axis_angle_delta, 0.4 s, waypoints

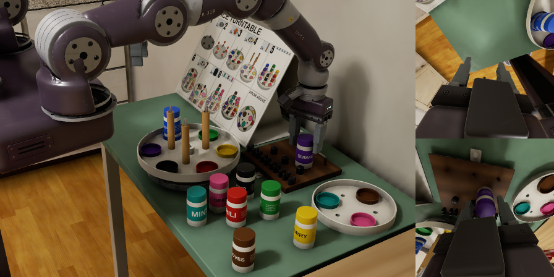R 590 -260 78, -2 -1 -100, 21 -98 1, 55. L 410 197 200, 1 0 -100, -67 -74 0, 60. Base. Camera -275 -1000 704, 53 69 -48, 79 -61 0

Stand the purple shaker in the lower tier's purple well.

right position: 0.0 0.0 0.0; gripper: 3.5
left position: 0.0 0.0 0.0
base: 0.0 0.0 0.0
